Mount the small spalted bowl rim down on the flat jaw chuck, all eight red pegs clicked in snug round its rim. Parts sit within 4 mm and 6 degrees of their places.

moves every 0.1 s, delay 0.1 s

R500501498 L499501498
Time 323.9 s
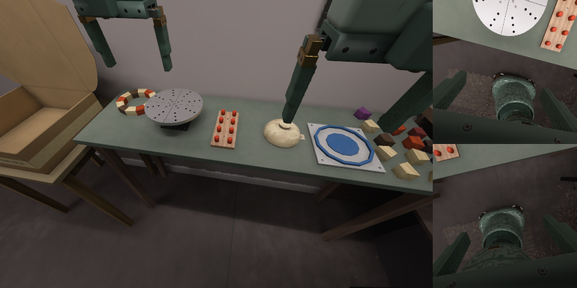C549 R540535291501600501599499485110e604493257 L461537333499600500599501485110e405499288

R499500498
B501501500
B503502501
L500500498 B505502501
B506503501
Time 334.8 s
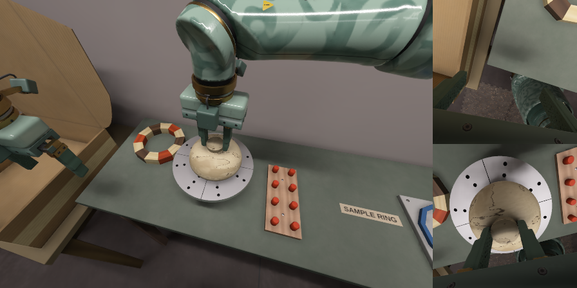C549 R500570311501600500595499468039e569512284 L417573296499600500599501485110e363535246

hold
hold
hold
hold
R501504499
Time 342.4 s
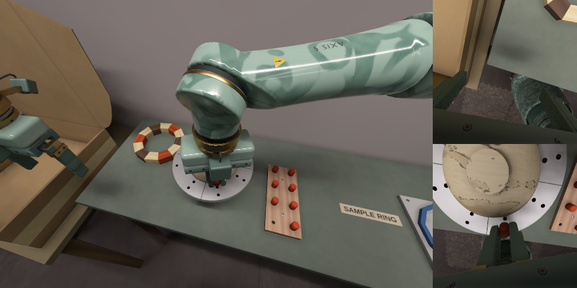C549 R502579293500600500599500514014e572514285 L417573296499600500599501485110e363535246

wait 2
R500504500
R500507500
R500508500
R500508499
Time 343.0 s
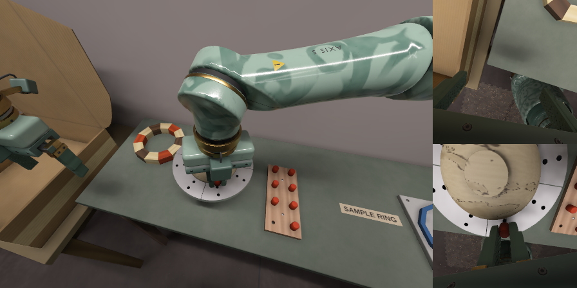C549 R502580293500600500599500514014e573515285 L417573296499600500599501485110e363535246

R500507498
R500507498
R499508498
R500509498
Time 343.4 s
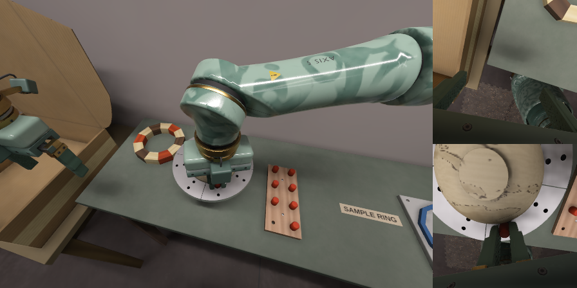C549 R502583293500600500599500514014e572517285 L417573296499600500599501485110e363535246

R500509499
R500511499
hold
hold
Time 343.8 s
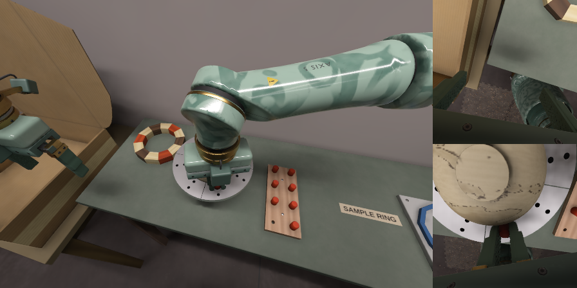C549 R502585293500600500599500514014e572518286 L417573296499600500599501485110e363536246

R500505499
R500502499500500500522
hold
hold
hold
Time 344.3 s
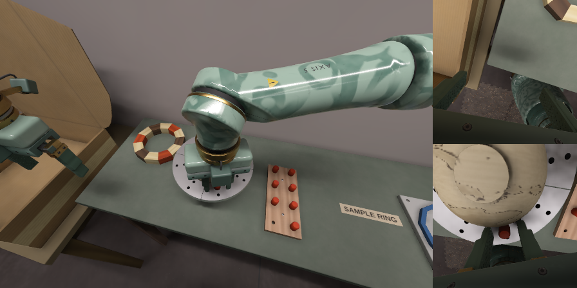C549 R502585293500600500599500514036e573518285 L417573296499600500599501485110e363535246

R499498498
R500490498
R502482498
R515480497500499500500
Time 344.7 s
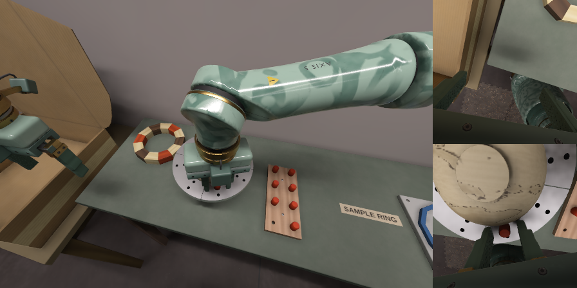C549 R502584293500600500599500514036e573517285 L417573296499600500599501485110e363535246

R531484497500497500500e531499492
R543497496500494500500
R547512495500492500500
R547522495500491500500
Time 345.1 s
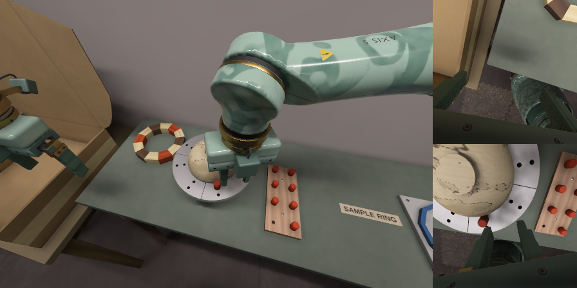C549 R513578293500600500598500519036e585514281 L417573296499600500599501485110e363535246

R545528495499490500500
R537531496499490499500
R528530496500491499500
R518524496500494500500
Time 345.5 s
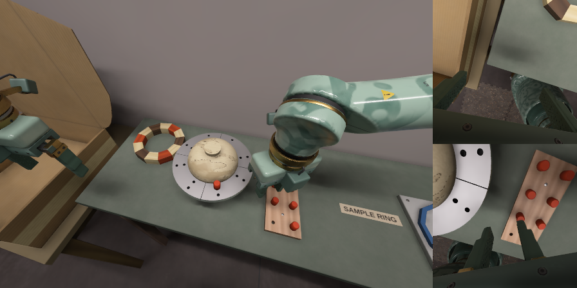C549 R532589291500600500594501533036e602520274 L417573296499600500599501485110e363535246

R511517497500496500500
R505509498
hold
hold
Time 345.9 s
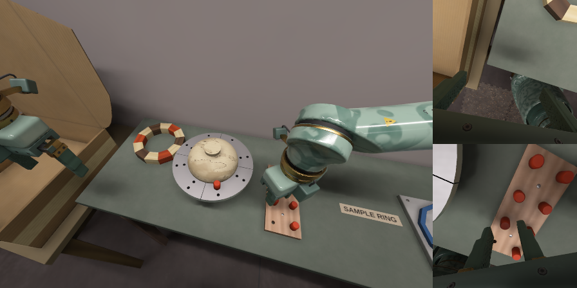C549 R538596291500600500592501540036e607524271 L417573296499600500599501485110e363535246

hold
R499505500
R499510500
R499513499
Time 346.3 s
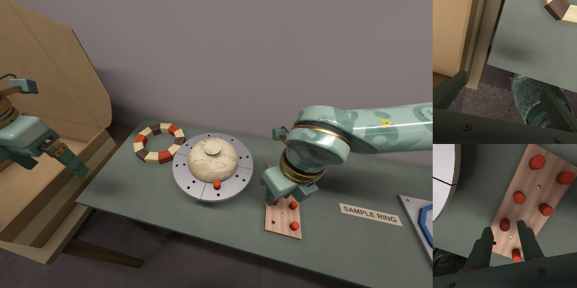C549 R538598291500600500592500539036e607524272 L417573296499600500599501485110e363535246

R499513499
R499509499
R499505498
R500502498
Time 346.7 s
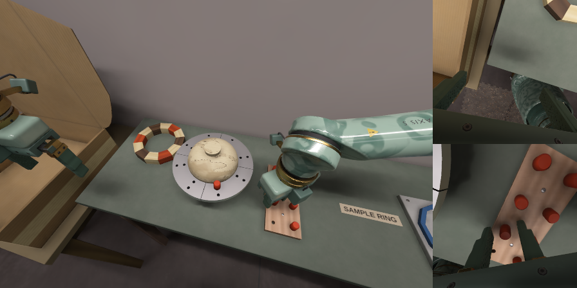C549 R538602292500600500592500539036e606527273 L417573296499600500599501485110e363535246

hold
hold
R499501498500500500464
hold
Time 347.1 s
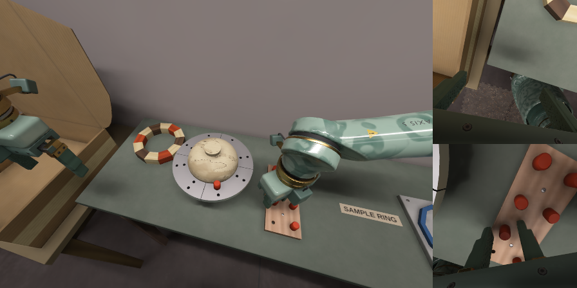C549 R538602291500600500592500539036e606527273 L417573296499600500599501485110e363535246

hold
hold
R500499499
R500491499
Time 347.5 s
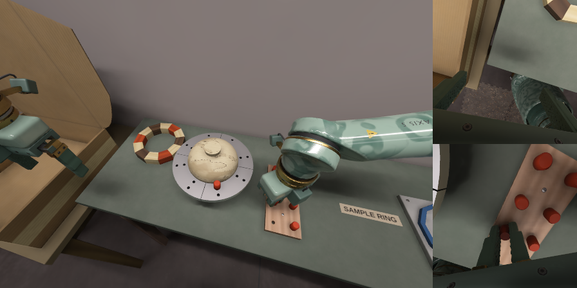C549 R538602291500600500592500540014e606527273 L417573296499600500599501485110e363535246

R498481499
R493470504
R487462511
R479461518500502499500
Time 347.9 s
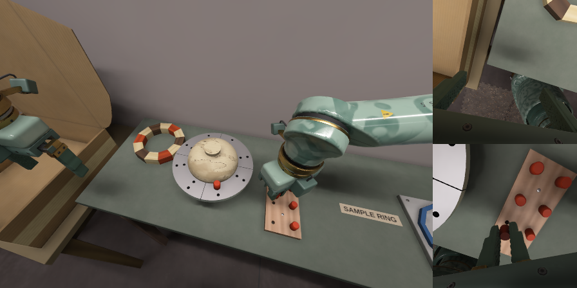C549 R536592293500600500592500539014e605522272 L417573296499600500599501485110e363535246

R474465522500504500500
R470468525500506500500
R469472527501507500500
R468475528501507500500
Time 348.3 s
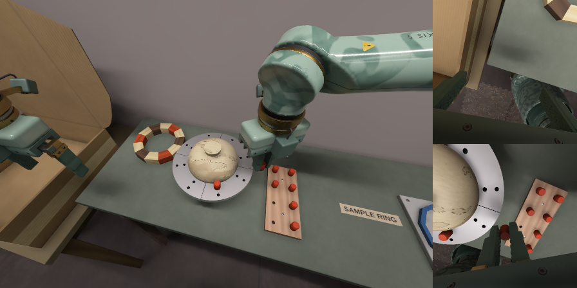C549 R525576304501600499594500533014e594513276 L417573296499600500599501485110e363535246

R467478529500507500500
R465482531500507501500
R464489532501507501500
R464499532501507500500
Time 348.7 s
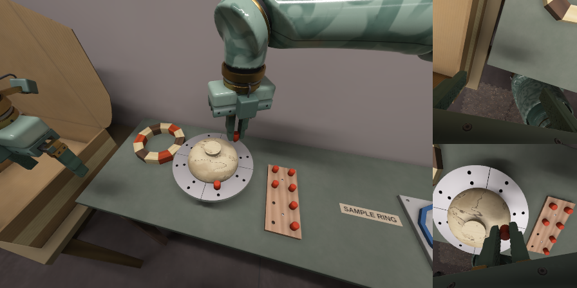C549 R510567318500600499597500523014e577508281 L417573296499600500599501485110e363535246

R466510530501507500500
R475523522501505500500
R485531513
R493528505
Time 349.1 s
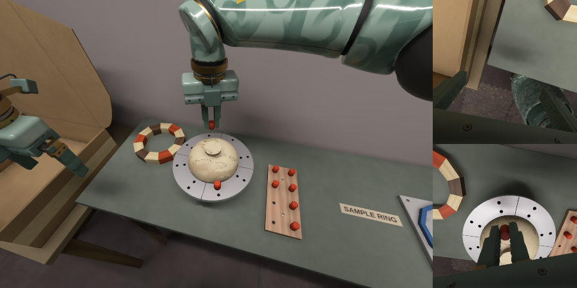C549 R497572329501600499599500514014e558512285 L417573296499600500599501485110e364535246

R498521500
R500512498
hold
hold
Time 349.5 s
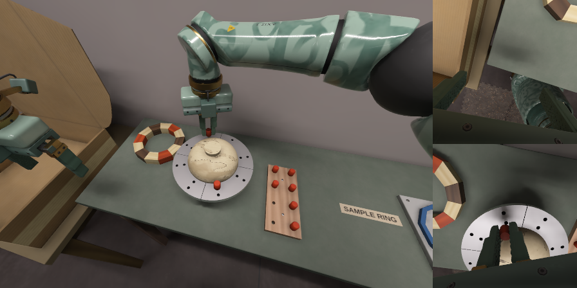C549 R496580331500600500599500515014e555517286 L417573296499600500599501485110e363535246

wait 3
R502500497
hold
hold
R501501497
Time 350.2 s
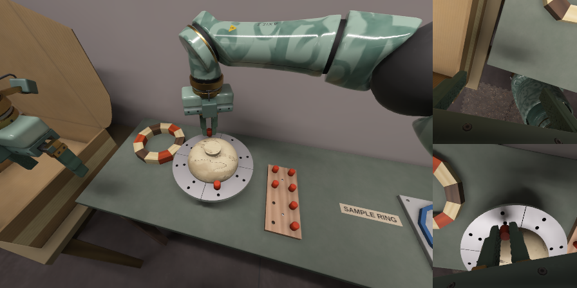C549 R497579331500600500599500514014e556517286 L417573296499600500599501485110e363535246

hold
R501502497
R500506497
R500509497
R500510497
R501509497
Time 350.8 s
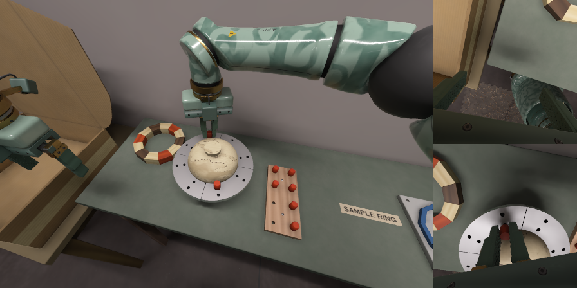C549 R496582331501600499599500514014e556518287 L417573296499600500599501485110e363535246

R501508497
R501508497501501500500
R501510497
R501511497
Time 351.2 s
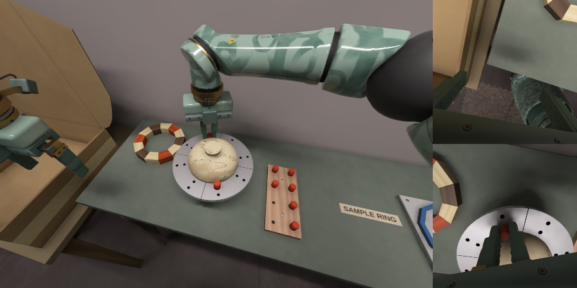C549 R496584331500600501599500514014e557520287 L417573296499600500599501485110e363536246

R501510497499500500500
hold
hold
R501505497
R501503497499500500522
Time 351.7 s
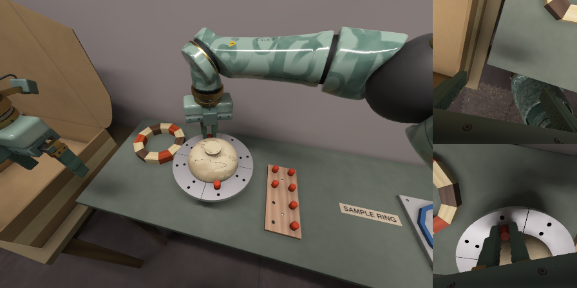C549 R497585331500600500599500514014e557521287 L417573296499600500599501485110e363535246

R501502497
hold
hold
R500500498
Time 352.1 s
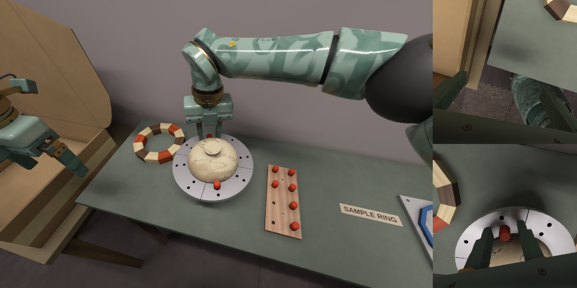C549 R497585331500600500599500514036e557521287 L417573296499600500599501485110e363535246

R500496498
R501490497
R502483497
R504478495
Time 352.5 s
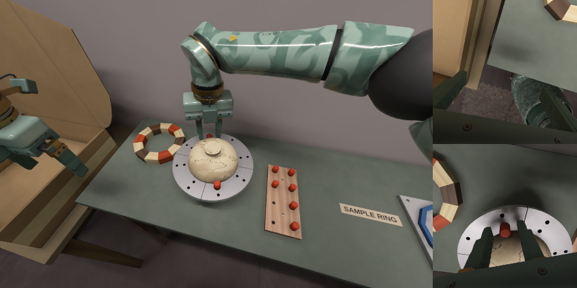C549 R497582330500600500599500514036e557519287 L417573296499600500599501485110e363535246

R511477491
R518478487500501500500
R524484484500504500500
R528491481500508499500
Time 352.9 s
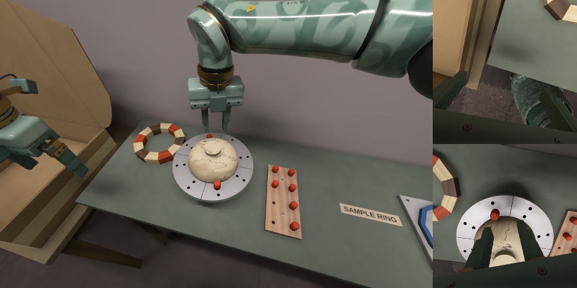C549 R502572327500600500599500512036e562513285 L417573296499600500599501485110e363535246

R529498480500513499500e529506498
R529503480500517500500
R529508480499518500500
R528510480499518500500
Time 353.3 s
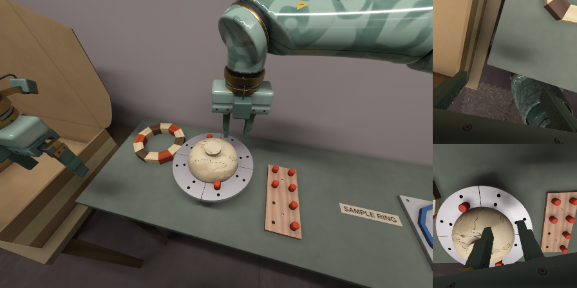C549 R515571319500600501600500492036e577511282 L417573296499600500599501485110e363535246

R528512480499519499500
R527514482500519499500
R525516482500519500500
R525519482499519500500
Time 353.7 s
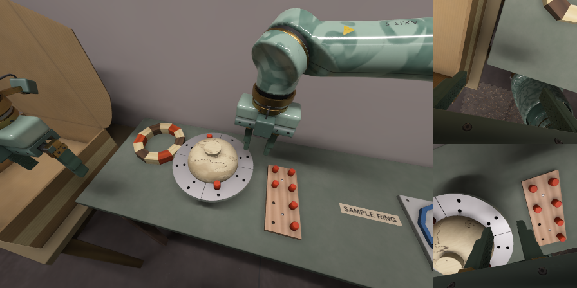C549 R527577312500600501593500464036e591514279 L417573296499600500599501485110e363535246

R524521483499519499500
R522523485500519499500
R518523486500518500500
R515523488499517500500
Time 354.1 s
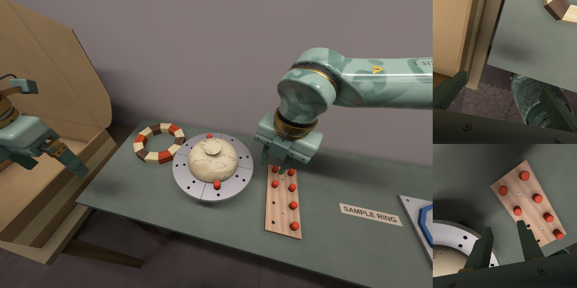C549 R537586306500600501579500439036e602520274 L417573296499600500599501485110e363535246

R511522492499515500500
R507519494500511500500
R503513495500506500500
R502509497
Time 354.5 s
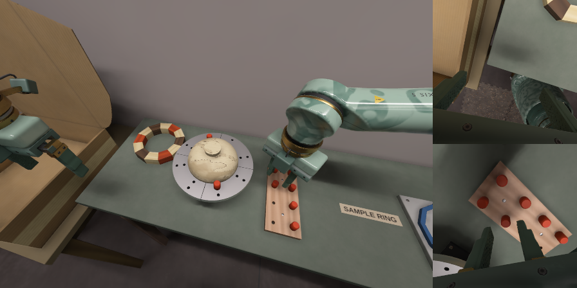C549 R541595303500600500566500425036e607526272 L417573296499600500599501485110e363535246

R501505498
R500502498
hold
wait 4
R498500499
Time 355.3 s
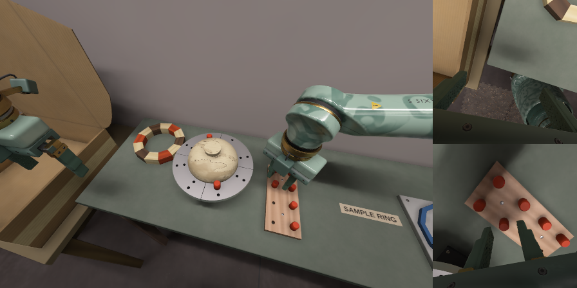C549 R542596303500600500565500424036e608527272 L417573296499600500599501485110e363535246

hold
hold
hold
R499505497
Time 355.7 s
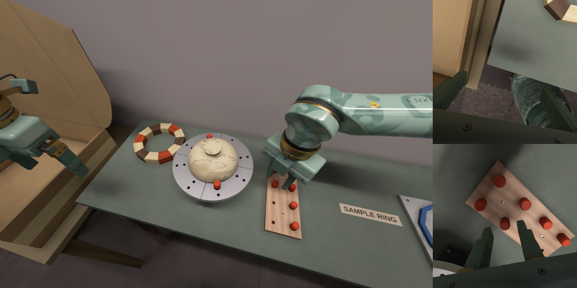C549 R541596303500600500565500424036e607527272 L417573296499600500599501485110e363535246

R499510497
R499513498
R499513498
R500510498
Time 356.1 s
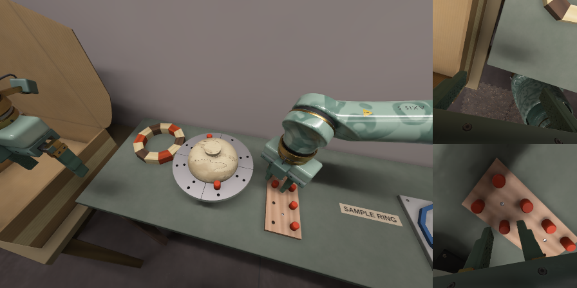C549 R541600302500600500565500424036e607529272 L417573296499600500599501485110e363535246

R500505498
hold
hold
R500500499500500500464
hold
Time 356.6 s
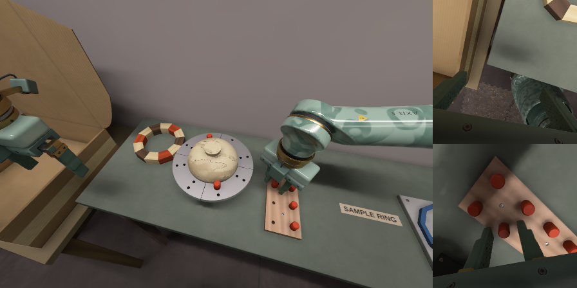C549 R541602302500600500565500424036e607531273 L417573296499600500599501485110e363535246

hold
R499501498
R499499498
R499490498
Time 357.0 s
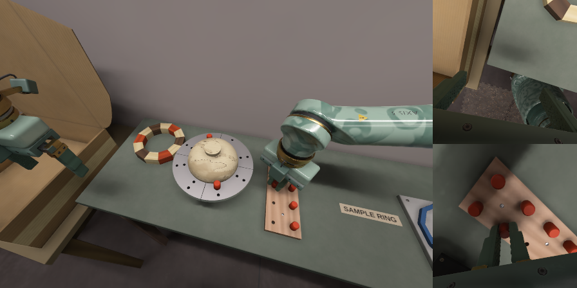C549 R541602302500600500565500424014e607531273 L417573296499600500599501485110e363535246

R498479498
R489466497
R478458496
R468458495500498499500
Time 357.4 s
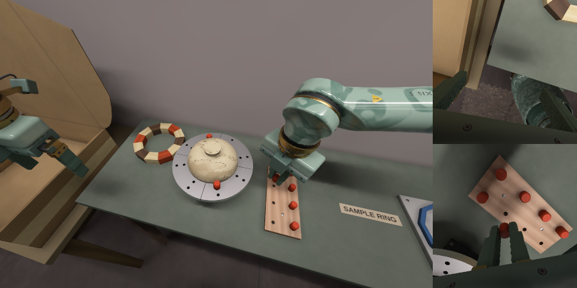C549 R538591302500600500565500424014e606526273 L417573296499600500599501485110e363535246

R461462494500495500500
R456466494500494500500
R453470493500493500500
R450475493500493501500
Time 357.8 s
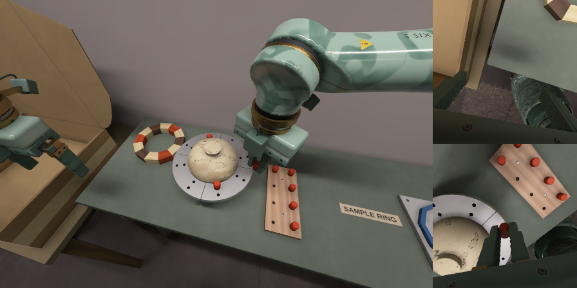C549 R521574300501600500570499429014e593515278 L417573296499600500599501485110e363535246

R448480493500493501500
R447490492500493501500
R449502492500494501500
R459518494500495501500e463521511
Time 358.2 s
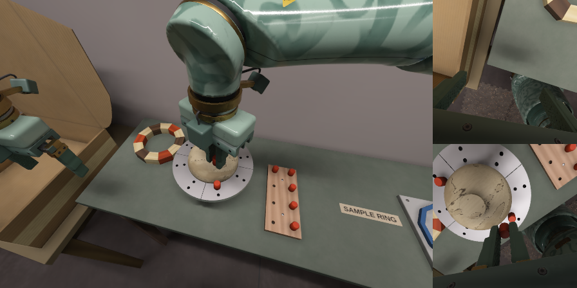C549 R498567297501600500578499437014e572509283 L417573296499600500599501485110e363535246

R471531496
R485531497501499501500
R495523498
R500512498
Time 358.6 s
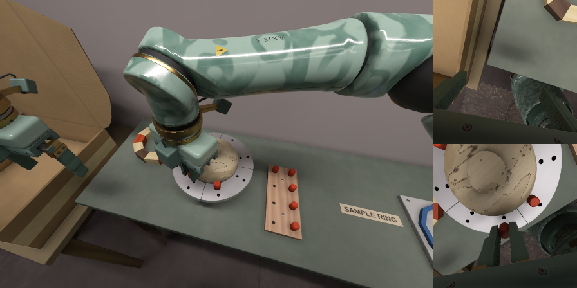C549 R487578296500600500580500440014e559516286 L417573296499600500599501485110e363535246

hold
hold
hold
R501505499
R501509500
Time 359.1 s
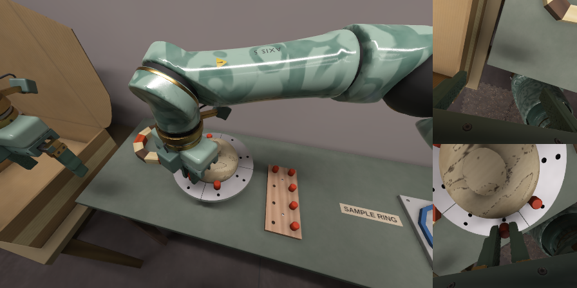C549 R487580296500600500580500440014e559518287 L417573296499600500599501485110e363535246

R501510500
R500509499
R500508498
R500508498
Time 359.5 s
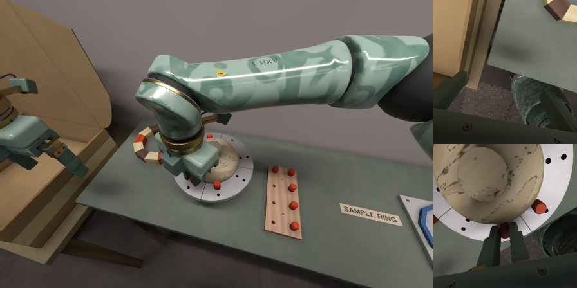C549 R488584297500600500580500440014e559520287 L417573296499600500599501485110e363535246

R500509498
R500510498
R500509498
hold
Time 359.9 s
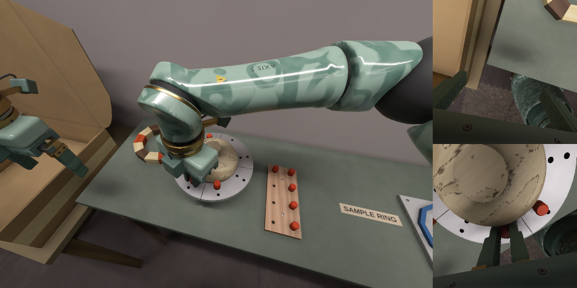C549 R488585297500600501580501440014e559521288 L417573296499600500599501485110e363535246

hold
R500504498
R500502498499500500522
hold
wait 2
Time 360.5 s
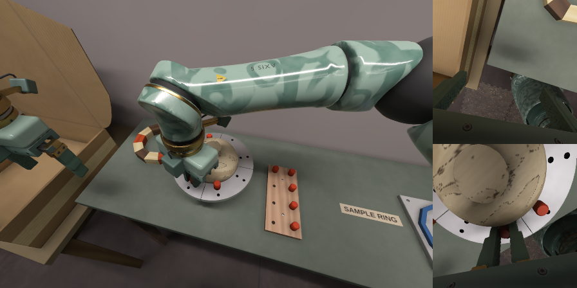C549 R488585297500600500580500440014e559521287 L417573296499600500599501485110e363535246

hold
R500500498
R500498498
R500491499
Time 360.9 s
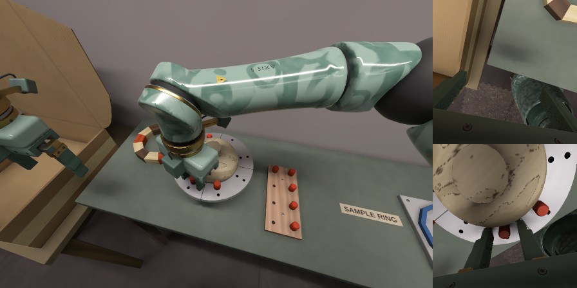C549 R488585297500600500580500440036e559521287 L417573296499600500599501485110e363535246

R502481500
R509471501
R519464504
R531469508500501500500
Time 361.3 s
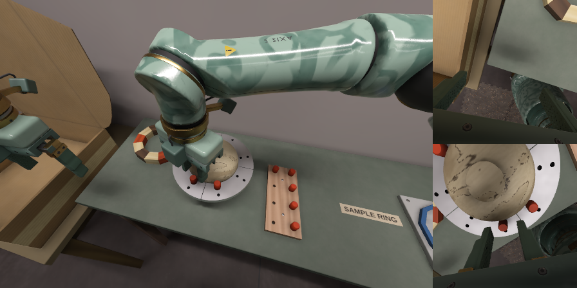C549 R491575298500600500580500440036e561516286 L417573296499600500599501485110e364535246

R541478511500502499500
R545490513500504499500
R548499514500506500500
R548508513500506500500
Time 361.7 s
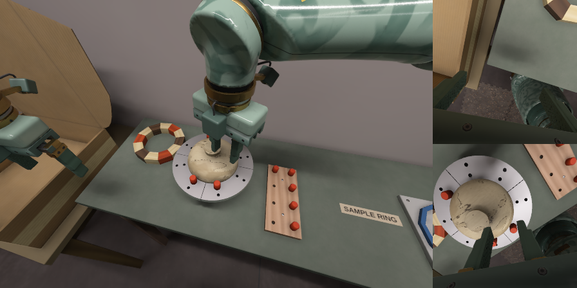C549 R508567303500600500577500436036e576509282 L417573296499600500599501485110e363535246

R547515513500506499500
R545522512500507499500
R541527511500507499500
R537533510500507499500
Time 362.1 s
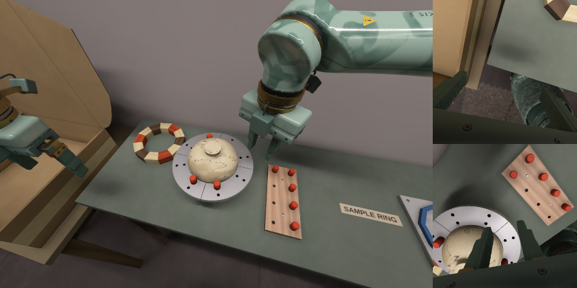C549 R529574309500600500570500429036e593513277 L417573296499600500599501485110e363535246

R532537508500506500500e517530498
R526537506500506500500e512531500
R520534504500505500500
R512526502500503499500
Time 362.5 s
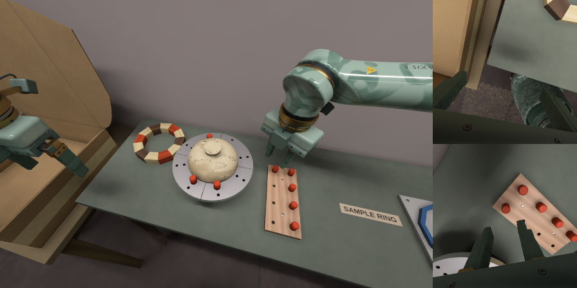C549 R542589314500600500563500423036e603523274 L417573296499600500599501485110e363535246

R506518501501502499500
R502509499
R500503499
hold
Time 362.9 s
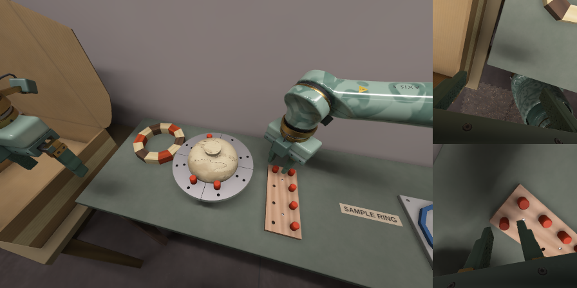C549 R545596314500600500561500421036e605528273 L417573296499600500599501485110e363535246

hold
R500505498
R500510498
R500513498
R500513498
